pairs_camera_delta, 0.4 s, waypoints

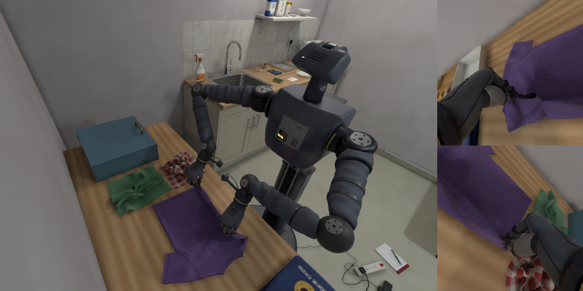R -112 204 1087, 2 72 69, -76 46 -46, 0, tips 17 38 125, 22 52 126, 5 50 126, -13 47 122, -28 49 109. L 32 337 853, -5 76 65, 61 -49 62, 0, tips 14 -48 124, 23 -53 127, 3 -48 125, -13 -47 122, -27 -49 109. Base. Camera 1690, 9 -78 -62

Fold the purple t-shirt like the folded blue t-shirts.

R: position x=-7 y=+8 z=+2 thumb thumb_x=+5 thumb_y=+45 thumb_z=-27 index index_x=-4 index_y=-28 index_z=-14 middle middle_x=-1 middle_y=-13 middle_z=-8 ring ring_x=+0 ring_y=+0 ring_z=+0 little little_x=+0 little_y=+1 little_z=+0 | L: position x=-24 y=+27 z=+3 rotation rx=-0.7 ry=-0.4 rz=+0.4 thumb thumb_x=+9 thumb_y=-41 thumb_z=-26 index index_x=-6 index_y=+30 index_z=-15 middle middle_x=+2 middle_y=+11 middle_z=-6 ring ring_x=+0 ring_y=+0 ring_z=+0 little little_x=+0 little_y=-1 little_z=+0 | base forward=+0 left=+0 turn_left=+0.0
